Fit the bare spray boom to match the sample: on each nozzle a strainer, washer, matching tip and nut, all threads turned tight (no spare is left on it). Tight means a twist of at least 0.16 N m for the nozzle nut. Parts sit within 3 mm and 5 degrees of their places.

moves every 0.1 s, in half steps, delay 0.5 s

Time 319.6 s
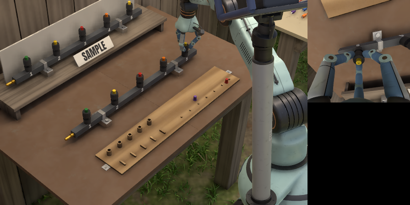C540 R539801695500600500401500512023t500480645i518509646m484511646e569710619

R500498500498612501500
R500498500500612500500
R500498500500612500500
R500498500500612500500i473489484m523483484
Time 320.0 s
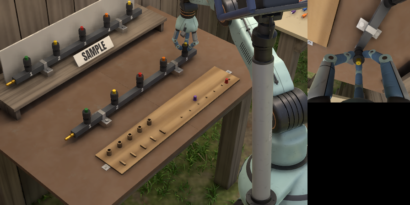C540 R539801695500600500442500581023t500480645i517509646m483510646e569710619

R500498500500614500500
R500498500500612500500
R500498500498612501500
R500498500498610501500
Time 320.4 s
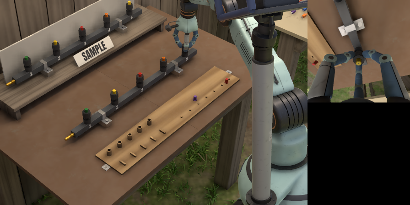C540 R539801695500600500511500599023t500480645i517509646m483510646e569710619

R500498500500614500500
R500498500499614498500
R500498500500610500500
R500500500500610500500
